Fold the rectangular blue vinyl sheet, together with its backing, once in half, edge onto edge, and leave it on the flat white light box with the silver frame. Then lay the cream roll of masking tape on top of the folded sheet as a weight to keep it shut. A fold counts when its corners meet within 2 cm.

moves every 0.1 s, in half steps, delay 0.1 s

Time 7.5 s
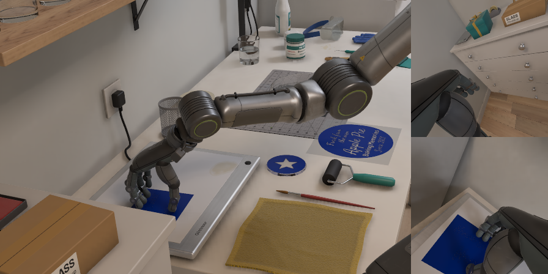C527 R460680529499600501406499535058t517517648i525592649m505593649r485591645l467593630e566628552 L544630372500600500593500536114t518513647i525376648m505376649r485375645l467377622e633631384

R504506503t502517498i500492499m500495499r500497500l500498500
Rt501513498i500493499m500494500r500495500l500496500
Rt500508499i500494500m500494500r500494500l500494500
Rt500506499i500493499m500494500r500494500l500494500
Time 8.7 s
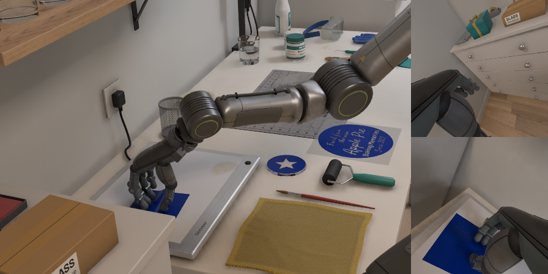C527 R460680529499600500406499534021t519541646i525578648m505581648r485579645l467582630e567629553 L544630372500600500593500536114t518513647i525376648m505376649r485375645l467377622e633631384

R504500501t500506499i500495499m500497500r500497500
R504496501m500497500r500497500l501497500
R504492501t500500501i500498500m500498500l501498500
R504486501t500502500i500498500m500498500r500497500l500497500
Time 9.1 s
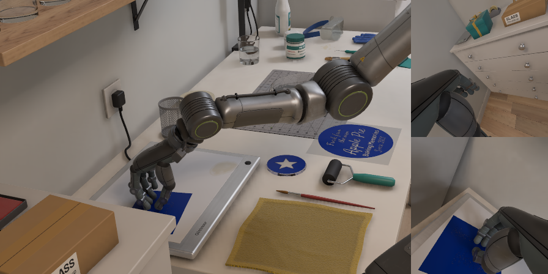C527 R460680529499600500406499534009t519549644i525573647m505577648r485576645l467579630e567629553 L544630372500600500593500536114t518513647i525376648m505376649r485375645l467377622e633631384

R502480500t500501500m500498500l500497500
R502474500t499490504i500504502m500502502l500498500
R502470500t499492504i500502502m500499502r500496500l500496500
R502468500t499495503i500500502m500497501r500495500l500496500
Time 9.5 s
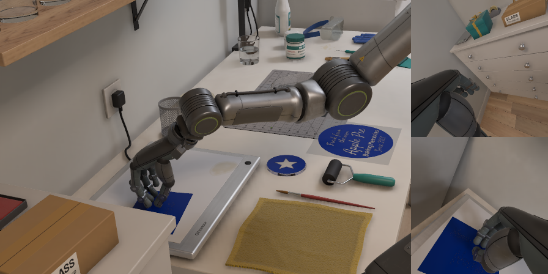C527 R461678529499600500406499535008t519548645i525572648m505576648r485573645l467575630e567628553 L544630372500600500593500536114t518513647i525376648m505376649r485375645l467377622e633631384

R502466500t500503500i500496500m500495500r500495500l500494500
R502464500t500504500i500494500m500494500r500496500
R502462500i500494500m500495500
R504462501i500495500m500494500
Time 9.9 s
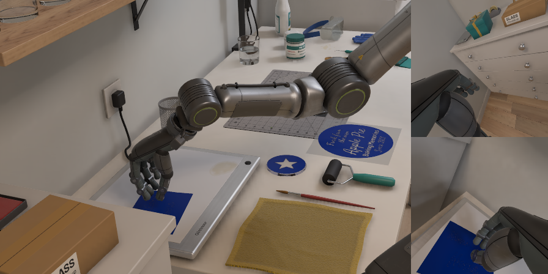C527 R461672529499600500406499534008t518545648i525570649m505571649r485567645l467569630e566627554 L544630372500600500593500536114t518513647i525376648m505376649r485375645l467377622e633631384

R502464500t500504499i500497499m500498499
R502466500t499500500i500499500m500498500
R502472500t500499500
Rt500498500
